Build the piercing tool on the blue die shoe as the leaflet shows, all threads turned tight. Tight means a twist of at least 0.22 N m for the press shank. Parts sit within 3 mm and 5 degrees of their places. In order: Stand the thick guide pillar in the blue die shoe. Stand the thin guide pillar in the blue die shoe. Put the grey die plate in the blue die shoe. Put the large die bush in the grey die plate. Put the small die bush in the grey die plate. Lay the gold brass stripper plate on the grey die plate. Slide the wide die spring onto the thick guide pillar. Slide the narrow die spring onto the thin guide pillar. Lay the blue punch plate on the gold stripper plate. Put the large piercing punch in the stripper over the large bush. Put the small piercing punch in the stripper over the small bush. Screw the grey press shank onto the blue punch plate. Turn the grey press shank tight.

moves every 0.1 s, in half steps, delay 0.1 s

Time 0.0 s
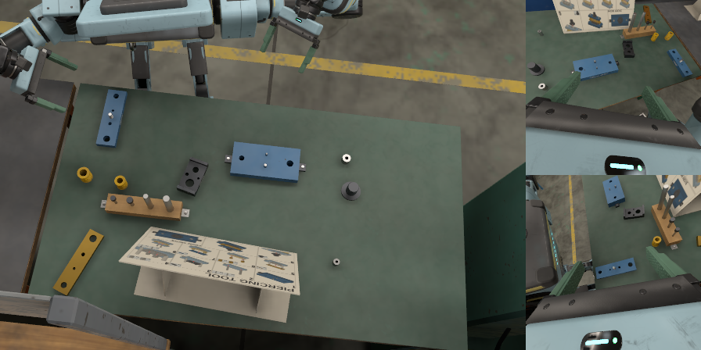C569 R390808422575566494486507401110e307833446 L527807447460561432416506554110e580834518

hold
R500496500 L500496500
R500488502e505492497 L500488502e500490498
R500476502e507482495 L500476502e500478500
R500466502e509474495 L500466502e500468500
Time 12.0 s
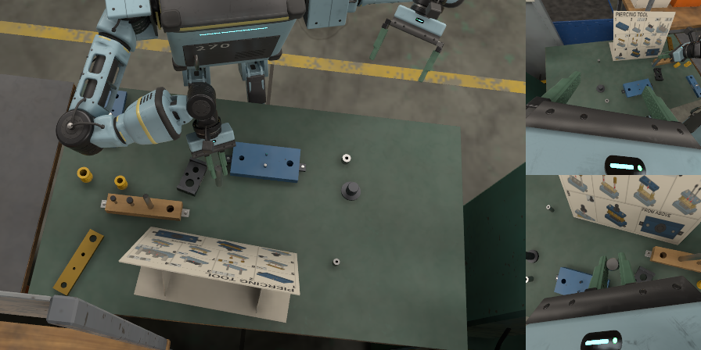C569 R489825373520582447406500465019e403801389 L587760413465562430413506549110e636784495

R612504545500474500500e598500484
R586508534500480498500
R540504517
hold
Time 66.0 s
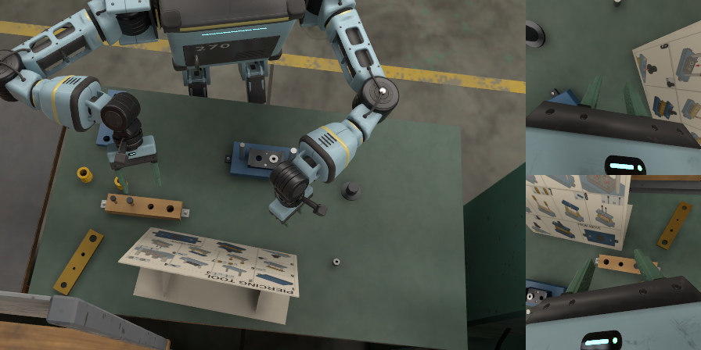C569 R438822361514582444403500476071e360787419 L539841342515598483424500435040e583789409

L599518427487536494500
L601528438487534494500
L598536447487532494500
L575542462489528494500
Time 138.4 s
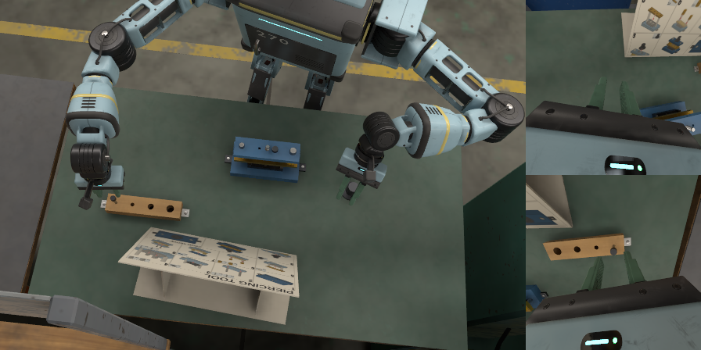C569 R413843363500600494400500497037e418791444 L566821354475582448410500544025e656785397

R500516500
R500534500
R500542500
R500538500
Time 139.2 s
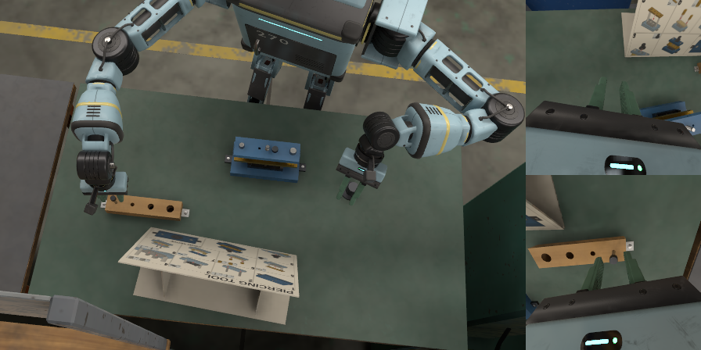C569 R413854363499600494400499497037e419796443 L567821354475582448410500544025e656785397

hold
hold
R500500500500500500463
hold
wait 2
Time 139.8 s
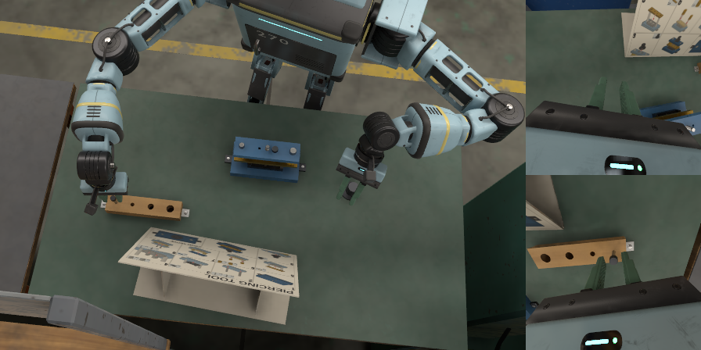C569 R413854363499600494400499497015e419796444 L566821354475582448410500544025e656785397

hold
hold
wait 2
R500478500
R502454499
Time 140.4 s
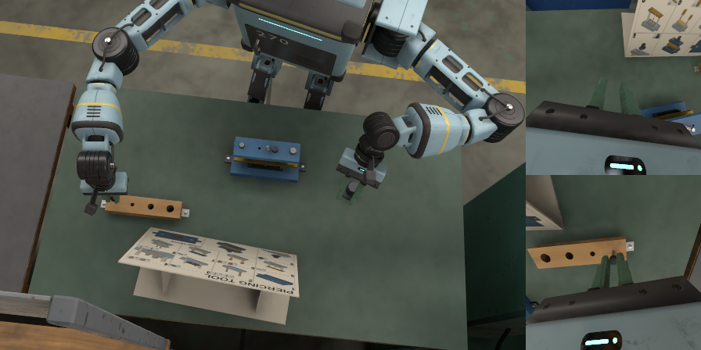C569 R413853363499600494400499497014e419796444 L566821354475582448410500544025e656785397

R507438502500496500500
R517434506500488500500
R544430516499476498500
R575432523501468497500
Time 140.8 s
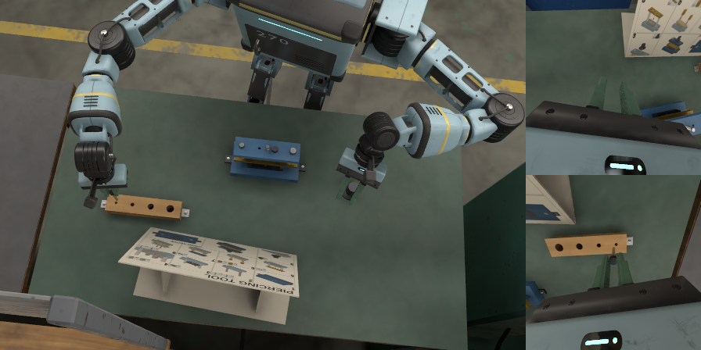C569 R418838365500600493401499487014e417790445 L566821354475582448410500544025e656785397

R595442531502464499500
R602452533502462499500e492478507
R604460534502460499500
R607464535502460499500
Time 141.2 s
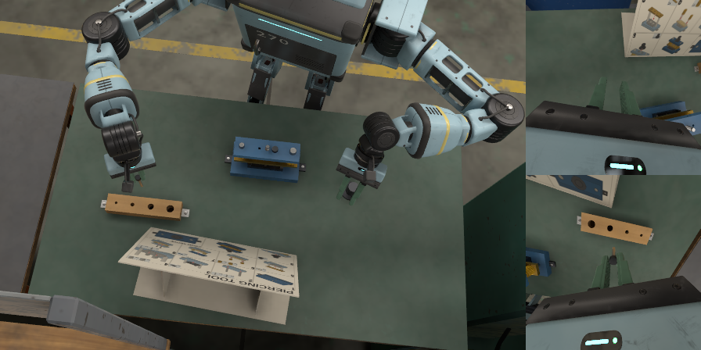C569 R436828371501600494407499464014e415786447 L567821354475582448410500544025e656785397

R609466536501462497500
R609470536501462497500
R611474536502460499500
R613478535500462500500
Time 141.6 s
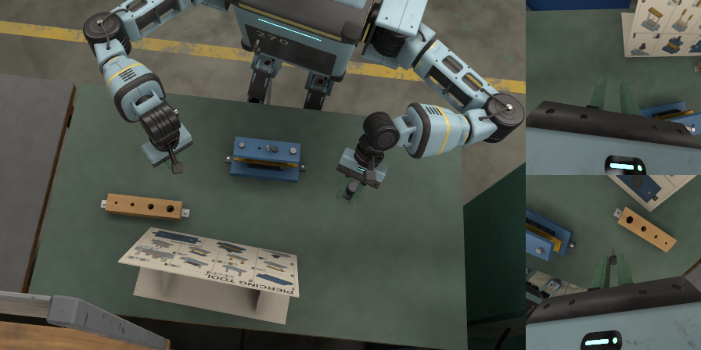C569 R460821379503600495422500438014e417784445 L566821354475582448410500544025e656785397

R613482535499462498500
R610486538501462497500
R610490538502462499500
R611494536500462500500
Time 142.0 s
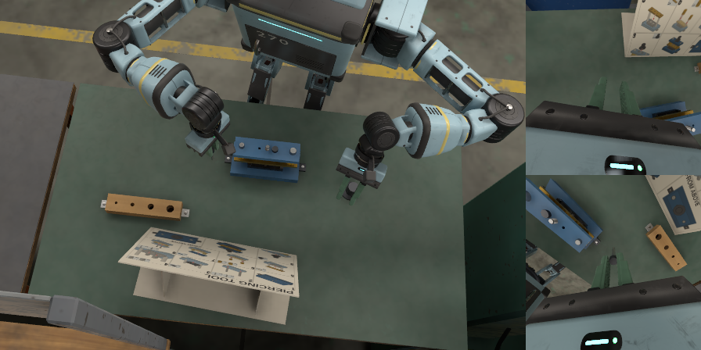C569 R487817388505600497446500416014e426782436 L566821354475582448410500544025e656785397

R609504536502462499500
R602514535502464499500
R578524527499472498500
R549530516499480498500
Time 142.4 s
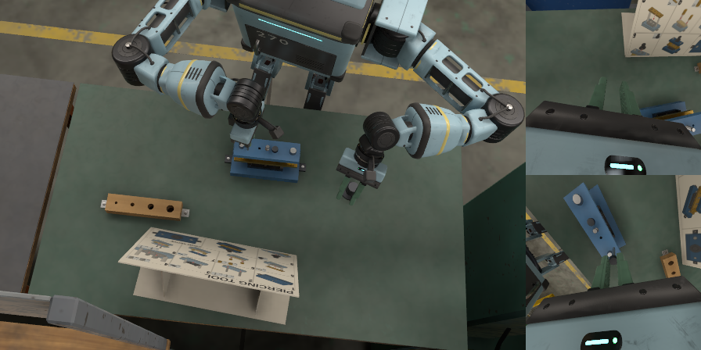C569 R509820395506600498469500405014e438783428 L567821354475582448410500543025e656785397

R524528508500486500500
R510522505500490500500
R503512501
hold
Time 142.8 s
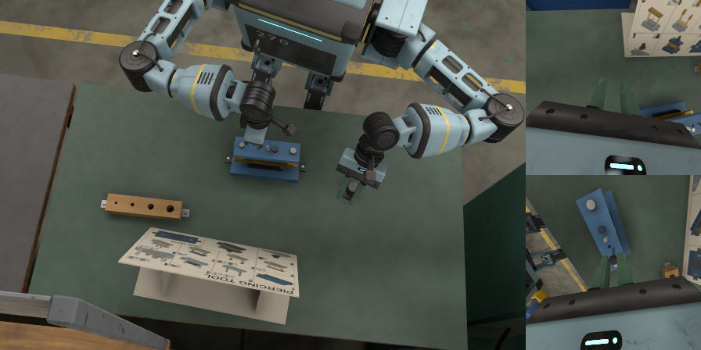C569 R512824396506600499477500403014e440785427 L566821354475582448410500544025e656785397

hold
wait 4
R503502508499500498500
R506504515499500496500
R505506513499500496500
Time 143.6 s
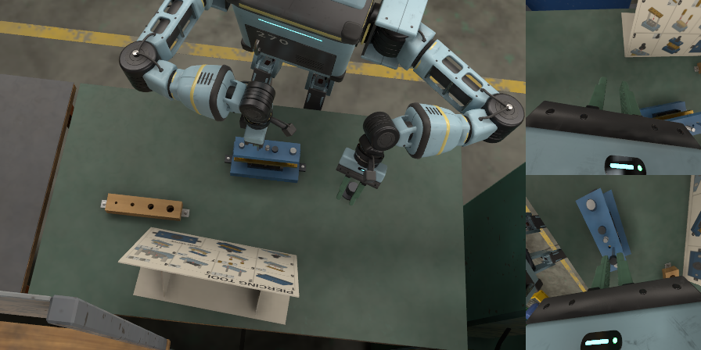C569 R512825397507600498477500403014e439786427 L567821354475582448410500544025e656785397

R503508508
R501506504
hold
hold
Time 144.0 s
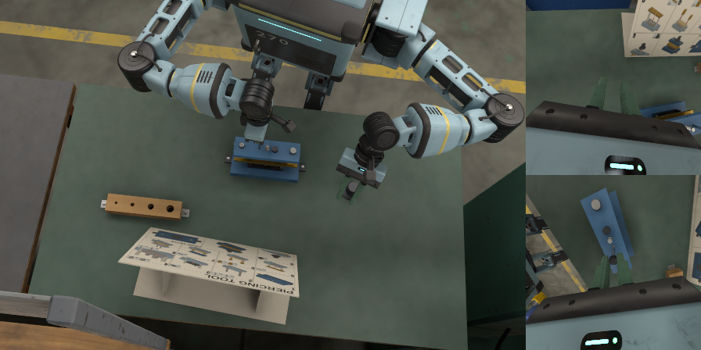C569 R513826399508600498477500403014e438787427 L566821354475582448410500544025e656785397

R498504501
R498506501
R500510500
R502510499
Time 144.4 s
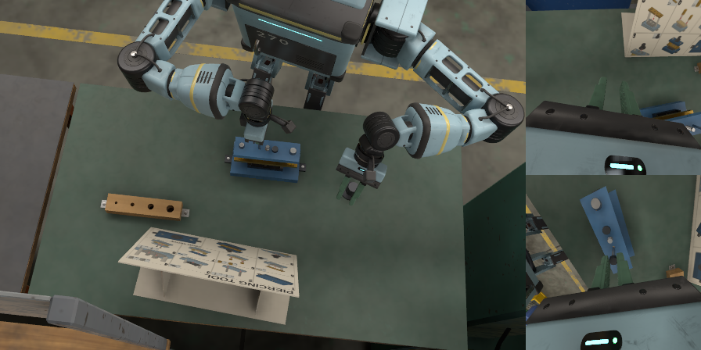C569 R513827399508600498477500403014e438788428 L566821354475582448410500544025e656785397

R500506500
hold
hold
hold
R500524500
